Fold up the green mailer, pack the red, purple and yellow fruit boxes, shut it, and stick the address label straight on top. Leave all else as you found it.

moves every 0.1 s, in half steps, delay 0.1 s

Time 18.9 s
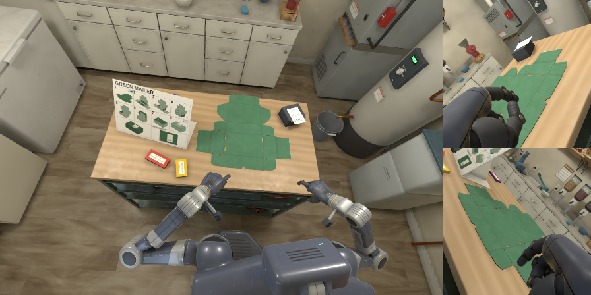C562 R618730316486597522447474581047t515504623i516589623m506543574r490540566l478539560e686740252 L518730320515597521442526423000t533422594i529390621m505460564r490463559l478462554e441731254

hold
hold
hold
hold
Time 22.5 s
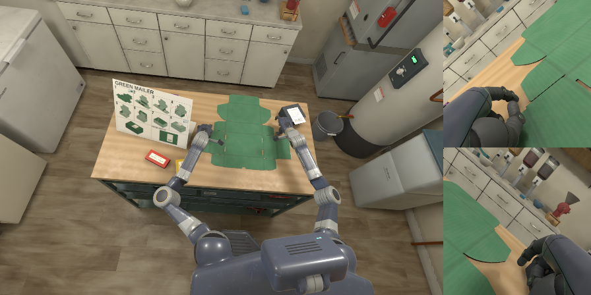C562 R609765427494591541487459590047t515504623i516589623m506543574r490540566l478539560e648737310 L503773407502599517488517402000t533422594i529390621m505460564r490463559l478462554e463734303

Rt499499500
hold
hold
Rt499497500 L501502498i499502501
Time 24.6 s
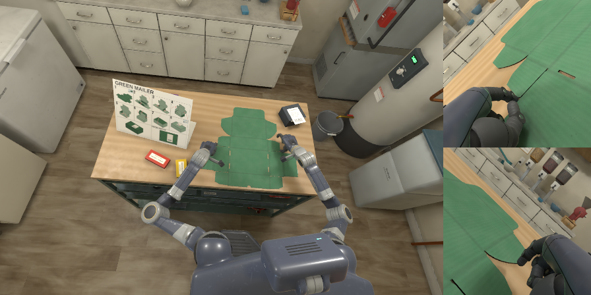C562 R611767396491594534473465590047t515504623i516589623m506543574r490540566l479539560e665748291 L510773377503599510468511406000t533422594i528390622m505460564r490463559l478462554e452738286

R510508427494492501500t502496500 L510500432493514503500i502504501
R506508427494490498500t502497500e522512452 L507500432493514503500
R500508428494490498500t502498500e520508456 L501500431493514503500i502504501
R495508429496490499500e515510457 L497500433493512503500
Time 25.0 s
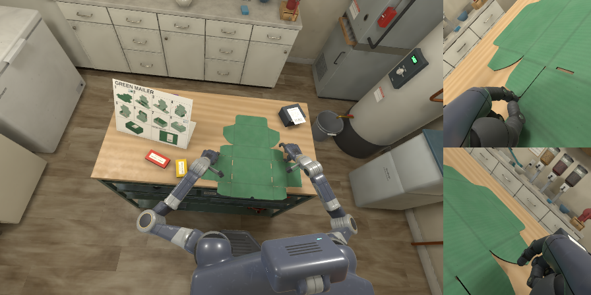C562 R614767381489595530467468589046t515505622i516589623m506543574r490540566l479539560e670751281 L511773363503600507459508409000t533422594i529390622m505460564r490463559l478462554e449739278

R492506440496490499500t502497500 L496500442493510503500
R493506452496492499500t502497500 L498500453493510503500i501503501
R495506472t502498500 L499502473
Li501502501
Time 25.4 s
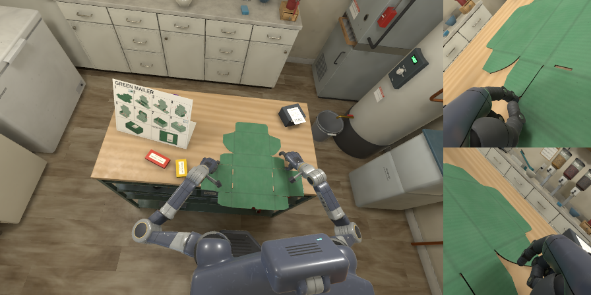C562 R613768368489596527461471587045t514506622i516589623m506543574r490540566l479539560e673753273 L510772351502600504453504412000t533422594i529391622m505460564r490463559l478462554e446739269

Rt502498500
R498504496t503498500
R499502497t503499499i500497496 L501500498
R504494501t503505493i501488484 L496492502
R509482508t503510486i500490487 L493480507e494478513
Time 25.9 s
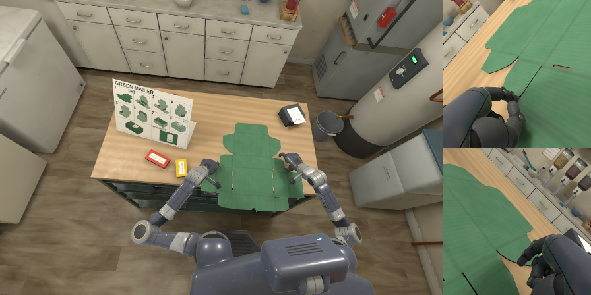C562 R613768367488596526460472587043t513507622i516587623m506543574r490540566l478539560e673753272 L510772350502600503452504412000t533422594i529391622m505460564r490463559l478462554e446739269

R506468513498502499500t501511496i500495500m500500499r500500499l500501499 L499464497499502502500i500501500e493470514
R498462518493508500500t500515495i501489499m500500497r500500497l501501498 L513456480499504502500i499498499e494470516
R492476533484516499500t500500495i500499496m500500501r499500500l501500500 L539470452499508502500i499497499
R485494550478524497500t500502497i501497496m500500499r500500499l500500499 L562488429496512502500
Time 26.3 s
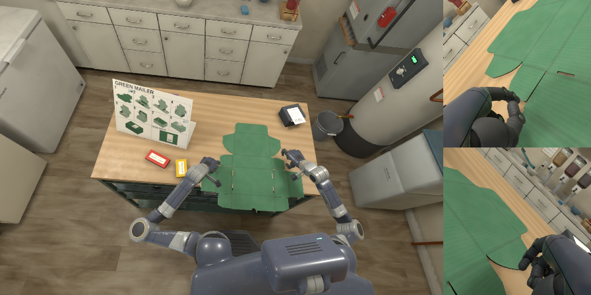C562 R614762370489597523463474589024t516520613i516575614m506544573r490540565l479539559e674748278 L511766349501600502450502413000t533422594i530392622m505460564r490463559l478462554e444734271

R482502560476526496500t500494496i499506497m500500502r500500501l500500501 L571496420496514502500
R483504561475526498500r500500501e460450584 L570498417496516502500
R484502559475528498500 L571500415496516502500
R484502557476528496500 L571498415499514502500e515496539
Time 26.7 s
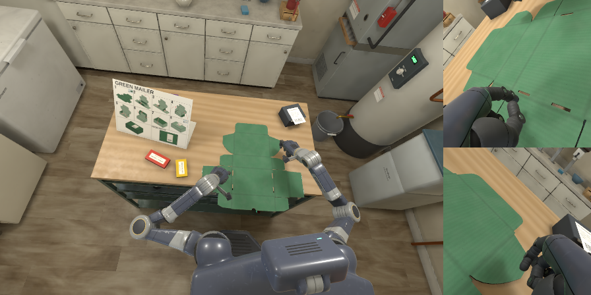C562 R610762382494600506480492598026t516519607i516576608m506543574r490540565l479539559e667738296 L525764333499600500442500419000t533422594i529390621m505460564r490463559l478462554e445734273

R483504558476526496500t500499500 L573498416497514501500e519492554
R484504559476526496500 L571498415496514502500
R485504558478526497500 L569498419496514502500
R487504556478524497500 L566500424496514502500
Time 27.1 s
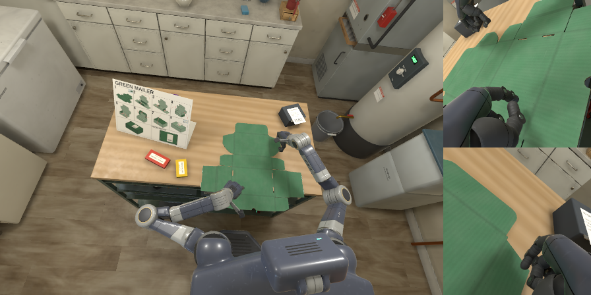C562 R607763395496599488500512599028t516517607i516577608m506543575r490540566l479539559e653728312 L541764315498600498433497425000t533422594i529390621m505460564r490463559l478462554e449733285

R488506547481522497500 L553508439497512501500
R490508539485518497500 L535516458497508501500
R494514527489514498500 L521524473
R498522511 L510530485500502500500
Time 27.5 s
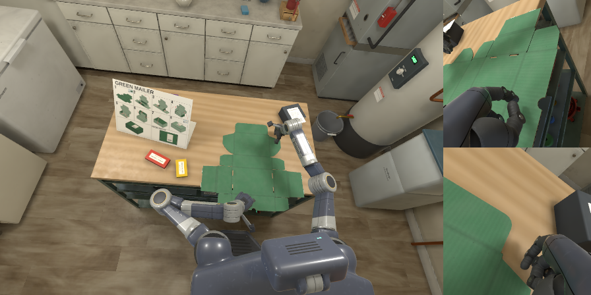C562 R604765406494596473517528595028t516517607i516577608m506543575r490540566l479539559e631718321 L552766302496600497427495431000t533422594i529390621m505460564r490463559l478462554e460734300

R501526498 L503532495
R504516498501500498500 L503526499
L501520498e493502488
hold
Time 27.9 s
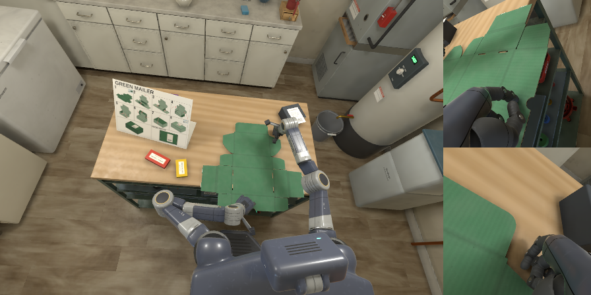C562 R603769407494596471520530593028t516517607i516577608m506543575r490540566l479539559e626717322 L554772300496600497427495432000t533422594i529390621m505460564r490463559l478462554e461738298

R500500493
R500500486 L501502498
R502500479
R503500478
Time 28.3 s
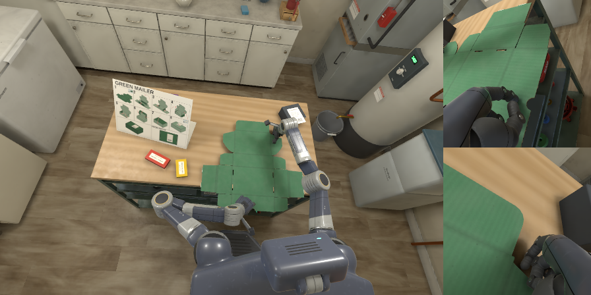C562 R603769406494596471520529594028t516517607i516577608m506543575r490540566l479539559e627718322 L554773300497600497427495432000t533422594i529390621m505460564r490463559l478462554e460737297

R503500478
R500500478 Li500501500
R498500482
R501498488
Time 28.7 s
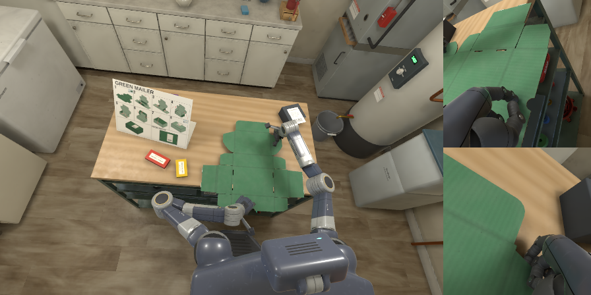C562 R603769402494596472520529594028t516517607i516577608m506543575r490540566l479539559e634721320 L554773300497600497427495432000t533422594i529390621m505460564r490463559l478462554e460737297

hold
Li499500500
Rm500500499
Ri500499499 L500492500
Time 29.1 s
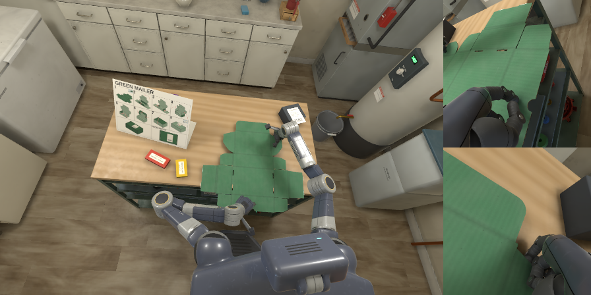C562 R603769401494596471520529593029t516517607i516578608m506544575r490540566l479539559e635722320 L554774300497600497427495432000t533422594i529391621m505460564r490463559l478462554e460737297

Ri500498499 L501472503
R499500497 L500458507500496500500
L498464518504492498500
Ri500499500 L496480531509484494500
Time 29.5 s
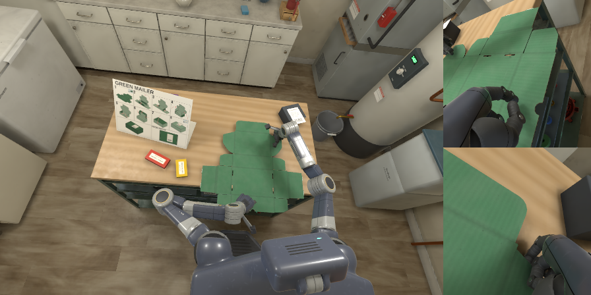C562 R603770401494596471520529593028t516517607i516577607m506543574r490540566l479539559e635722320 L553767302497600497428496431000t533422594i528391621m505460564r490463559l478462554e461735300

L495494547513476492500
Rm501500501 L494504556514472490500
L494508559515470488500e492518480
L494510556514470490500e494518484
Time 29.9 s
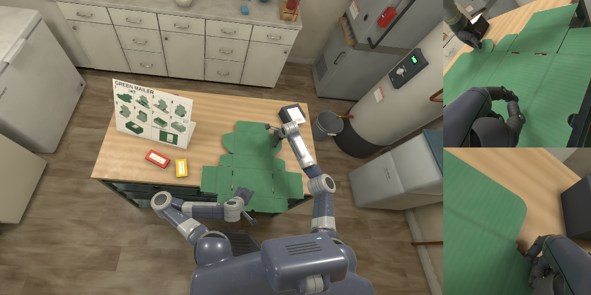C562 R603770401494596471520529594028t516517607i516577608m507543574r490540566l479539559e635722320 L552767313503600506442507419000t533422594i528391621m505460564r490463559l478462554e460737297

L494514549513474492500
L494520537512480493500
L498530518507488497500
Rm499500500 L501536503
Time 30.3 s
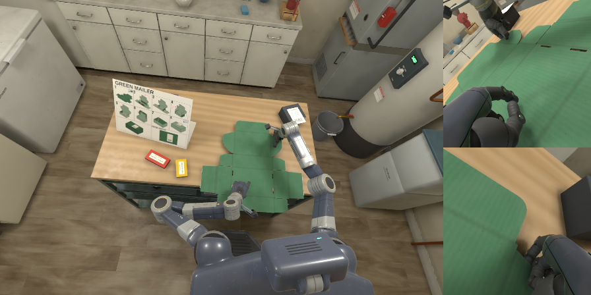C562 R603770401494596471520529593028t516517607i516576608m507543574r490540566l479539559e635722320 L551771324507599515458517411000t533422594i528391621m505460564r490463559l478462554e459742293

L501530498
L499524497i501500500
Ri500500499 L499528497
L500530500496500502500i501502501
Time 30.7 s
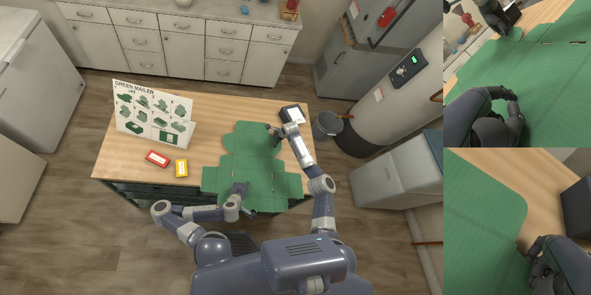C562 R603769401494596471520529594028t516517607i516577608m506543574r490540566l479539559e635722320 L551775324508598518459520411000t533422594i528387619m505460564r490463559l478462554e459745289

R500500500 Li502502502
Ri500499500 L501524503
Li502505503
Li502507504
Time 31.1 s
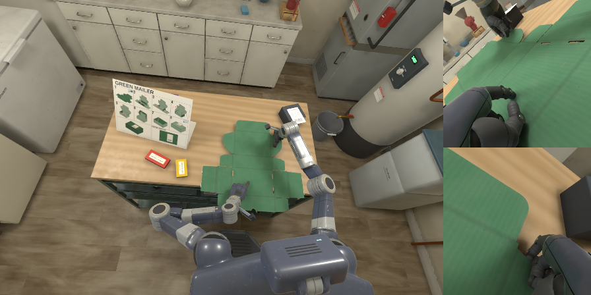C562 R603769401494596471520529594029t516517607i516579608m506544575r490540566l479539559e634722320 L551776324510597520459523412000t533422594i528382618m505460564r490463559l478462554e457746287

Li502509504
R501488496502498501500i501497499 Li502511504
R501456484507496500500e534490492
R503426471511492498500i501496499e552480487 Li501511504
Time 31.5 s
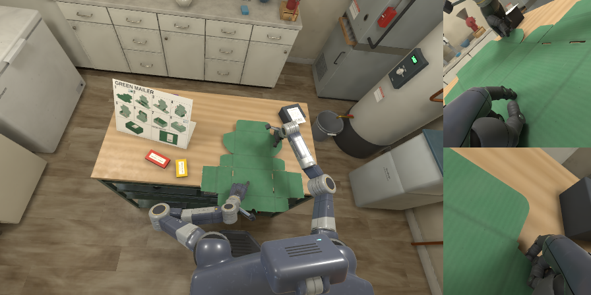C562 R603767400494596472519528594029t516517607i516579608m506544575r490540566l479539559e635722320 L551776324511597521459523412000t533422594i529384619m505460564r490463559l478462554e457746286

R502408458514490497500m500500499e557478483 Li501512505
R501404448514490497500i500495499e558478478 Li500513505
R502408436516490498500 Li500514505
R501416426514488500500i500494499 Li500515505
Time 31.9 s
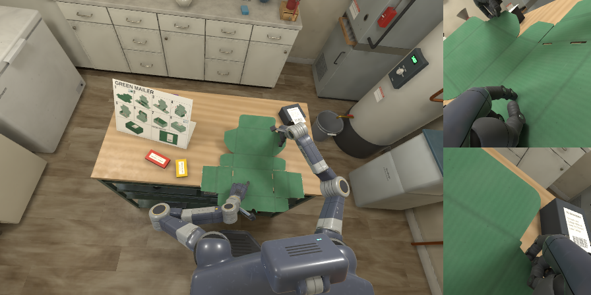C562 R603748392498599483513517598030t516517607i516579608m506543574r490540566l479539559e647717317 L551776324511597521459523412000t533422594i530385619m505460564r490463559l478462554e457746286

R501424419513488499500 Li500516505
R502436415513488499500i501493499 Li500517505
R505452421510482499500m500500501e547494469
R506466434507476500500
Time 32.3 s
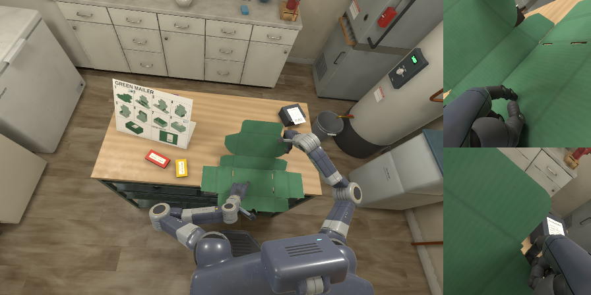C562 R603732375500600495504505600028t516517607i516576608m506543573r490540566l479539559e658715311 L551776324511597521460524412000t533422594i529386619m505460564r490463559l478462554e457746286

R507478450506468502500i500497499
R510486461504464501500
R510488463504464501500i500499499
R508490462506464502500i500500499 Li499517506
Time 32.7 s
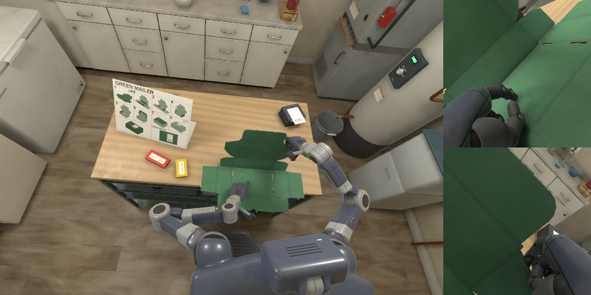C562 R605728365500600500479500598027t516517607i516574607m506543574r490540566l479539559e666717304 L551776324511597521460523412000t533422594i529387619m505460564r490463559l478462554e457746286

R508492462505462503500
R510494463503462502500i500501500 Li499518506
R509496465503464502500e521520473 Li499520506
R507498468503464502500 Li499521506
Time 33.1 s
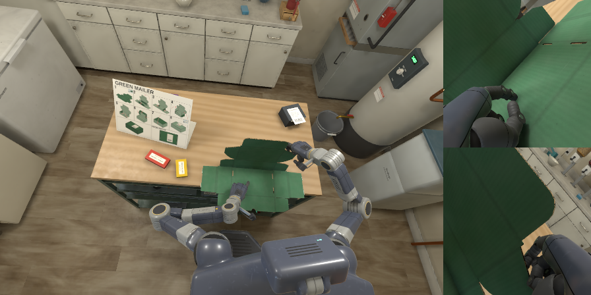C562 R606726357498600504453496588028t516517607i516576607m506543574r490540566l479539559e671723299 L552776324511597521460524412000t533422594i529386620m505460564r490463559l478462554e457746286

R508498470503464502500
R507500471502464504500 Li499522506
R507500476501462503500i499500500
R504502479501462503500 L498524496i499522507
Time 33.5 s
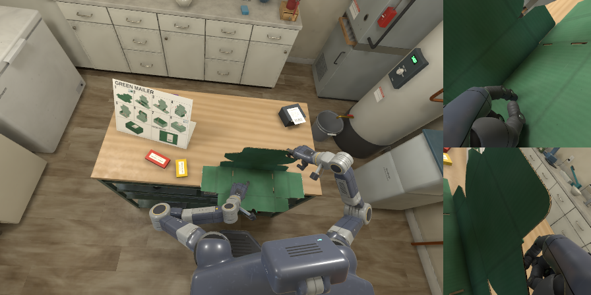C562 R608726350495600505430493572028t516517607i516576607m506543574r490540566l479539559e674727294 L552776324511597521460524412000t533422594i529387620m505460564r490463559l478462554e457746287

R506502480502464501500 Li499523507
R506504480502464501500i500499500 Li499523507
R503504481500462500500
R502506482499462502500e495504504 Li499522506
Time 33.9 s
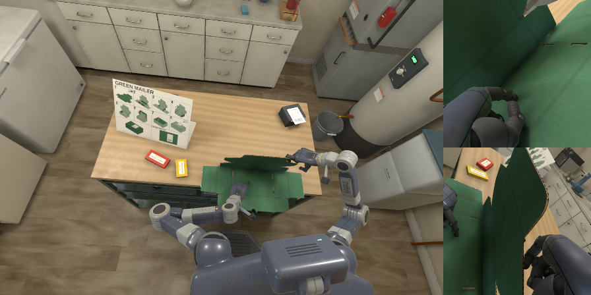C562 R609726346493600505413491549029t516517607i516577608m506543574r490540566l479539559e673731293 L552776325511597521460524412000t533422594i529388621m505460564r490463559l478462554e457746287

R502506482499462502500e499500502
R502506482500464500500e493502507
R501508484499464497500e493498510
R498514489499464494500e500484507
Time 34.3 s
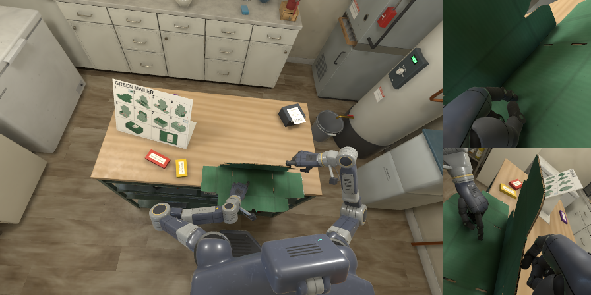C562 R609728342491600502403491523028t516517607i516577608m506543574r490540566l479539559e672732294 L552776325511597521460524412000t533422594i529388621m505460564r490463559l478462554e457746287

R493524500498468489500e503470509
R487538508499474483500e500464514 Li499523505
R482552519500478478500e490472522
R483550522499484480500e484484523 Li499523505
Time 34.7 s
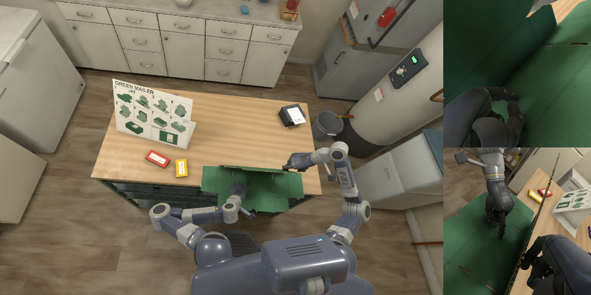C562 R608734343501600501400501500028t516517607i516576607m506543574r490540566l479539559e672726296 L552775325511597521460524412000t533422594i529389621m505460564r490463559l478462554e457746287

R491528511499492490500e488496514 Li499525505
R497508501e499500502
Ri499501500
hold
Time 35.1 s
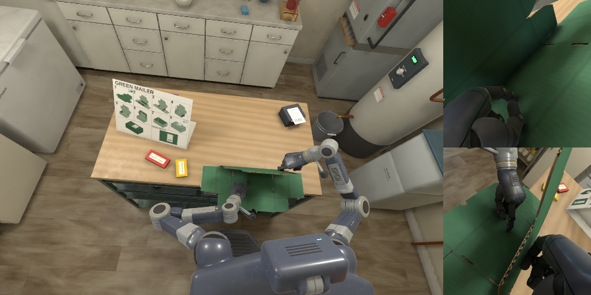C562 R606740345508600500400508494028t516517607i516576607m506543574r490540566l479539559e670724299 L552776325511597521460524412000t533422594i529389621m505460564r490463559l478462554e458747287

hold
R489534512501496498500 Li498525506
R479568524501492498500
R471582529i499501501 Li498526506
